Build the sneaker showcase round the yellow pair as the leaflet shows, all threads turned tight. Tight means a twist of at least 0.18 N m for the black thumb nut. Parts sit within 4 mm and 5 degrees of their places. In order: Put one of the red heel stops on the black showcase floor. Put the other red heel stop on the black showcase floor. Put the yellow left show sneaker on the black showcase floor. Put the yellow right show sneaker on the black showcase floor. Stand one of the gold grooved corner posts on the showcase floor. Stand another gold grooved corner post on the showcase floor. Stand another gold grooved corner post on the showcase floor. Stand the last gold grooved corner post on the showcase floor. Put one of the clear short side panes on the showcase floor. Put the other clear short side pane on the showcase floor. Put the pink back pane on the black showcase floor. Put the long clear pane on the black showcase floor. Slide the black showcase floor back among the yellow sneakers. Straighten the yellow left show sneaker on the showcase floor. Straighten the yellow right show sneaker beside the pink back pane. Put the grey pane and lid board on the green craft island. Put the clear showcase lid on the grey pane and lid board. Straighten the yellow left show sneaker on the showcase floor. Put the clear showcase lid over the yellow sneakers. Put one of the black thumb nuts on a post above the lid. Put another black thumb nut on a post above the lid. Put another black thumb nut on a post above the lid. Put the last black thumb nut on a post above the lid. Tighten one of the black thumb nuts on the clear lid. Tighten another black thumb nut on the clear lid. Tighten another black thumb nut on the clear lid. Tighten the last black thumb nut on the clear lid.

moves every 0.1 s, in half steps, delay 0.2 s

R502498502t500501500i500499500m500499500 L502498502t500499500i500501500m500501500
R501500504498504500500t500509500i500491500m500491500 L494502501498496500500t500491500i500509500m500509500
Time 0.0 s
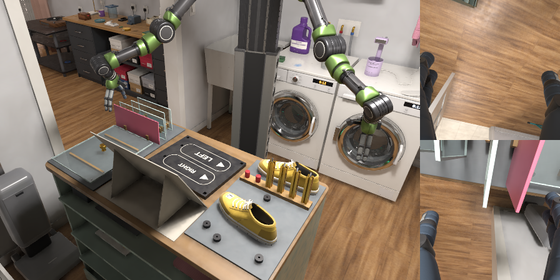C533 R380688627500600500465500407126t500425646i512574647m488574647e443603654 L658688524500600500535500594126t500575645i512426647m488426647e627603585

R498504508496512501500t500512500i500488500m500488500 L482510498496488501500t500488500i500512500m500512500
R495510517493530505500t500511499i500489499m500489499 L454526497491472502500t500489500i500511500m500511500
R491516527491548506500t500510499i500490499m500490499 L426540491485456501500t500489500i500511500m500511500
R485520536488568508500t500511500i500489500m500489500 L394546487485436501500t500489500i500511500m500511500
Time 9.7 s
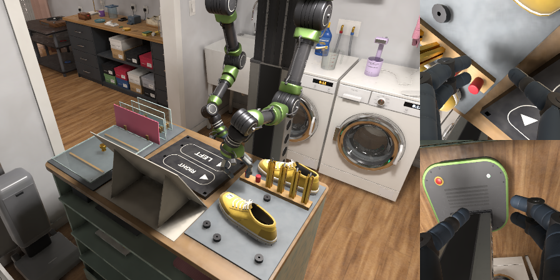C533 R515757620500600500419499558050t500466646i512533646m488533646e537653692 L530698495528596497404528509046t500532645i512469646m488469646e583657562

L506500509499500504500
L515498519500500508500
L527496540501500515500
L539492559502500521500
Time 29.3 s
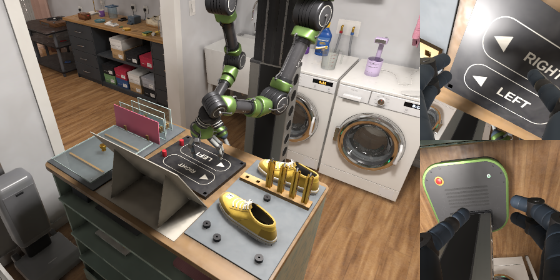C533 R515758620500600500419500558050t500466646i512533646m488533646e537653692 L500689509518598496405518524095t500556646i512444647m488444646e571653562

L578480363499436494500
L578480363499436494500
L578482363499436494500
L578484363499436494500
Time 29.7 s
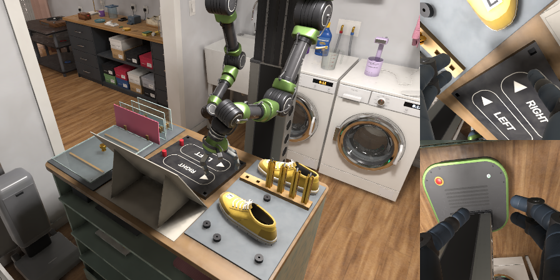C533 R515758620500600500419500558050t500466646i512533646m488533646e537653692 L514686485522598504404522484095t500556646i512444647m488444646e572649552

L578486367501438494500
L570492383501446496500
L557502407501456496500
L535522446501474496500
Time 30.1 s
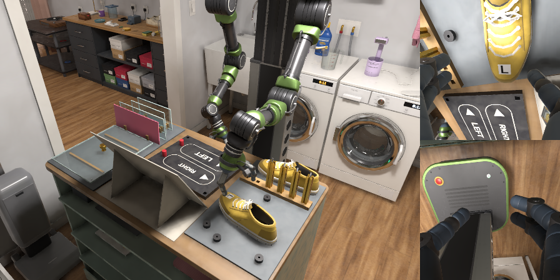C533 R515758620500600500419499558050t500466646i512533646m488533646e537653692 L528683460522597514418526449095t500556646i512444647m488444646e573640537

L516534479
L504530501498498500500
hold
L499502504
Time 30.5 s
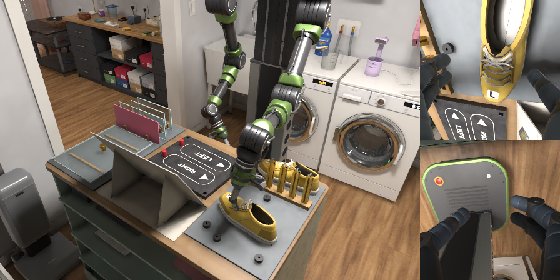C533 R515758620500600501419499558050t500466646i512533646m488533646e537653692 L534687450521596519427528437095t500556646i512444647m488444646e574633528

hold
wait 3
L499498504
hold
hold
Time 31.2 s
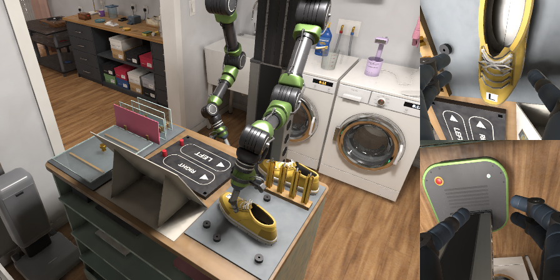C533 R515758620500600501419499558050t500466646i512533646m488533646e537653692 L533688451521596518427527437095t500556646i512444647m488444646e574634529

hold
L500512502
L502532502
L502560502500498500500
